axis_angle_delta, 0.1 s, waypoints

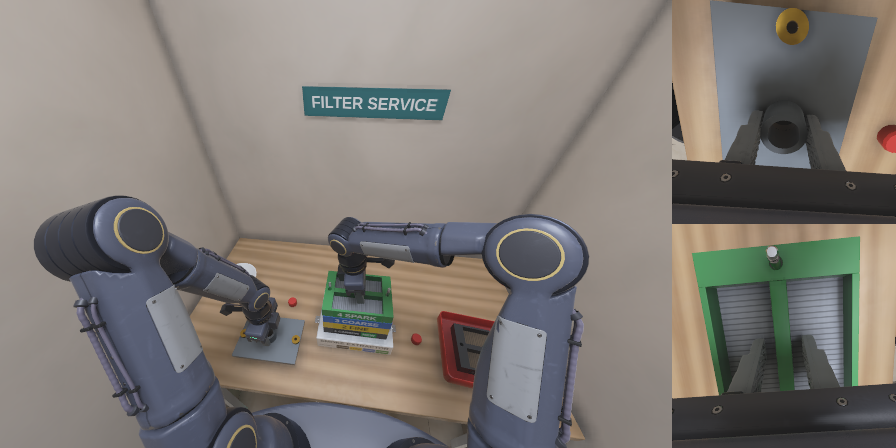R 424 -13 972, 0 -21 -98, -100 -1 0, 34. L 332 253 836, -1 0 -100, 100 1 -1, 39. Base. Camera 57 12 1539, 75 10 -65, 13 -99 0

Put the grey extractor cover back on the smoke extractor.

right position: 0.0 0.0 0.1; rotation: -0.81 -0.21 -0.55 0.3
left position: 0.0 0.0 3.5; rotation: 0.00 -0.91 -0.42 0.1; gripper: 3.0
base: 0.0 0.0 0.0
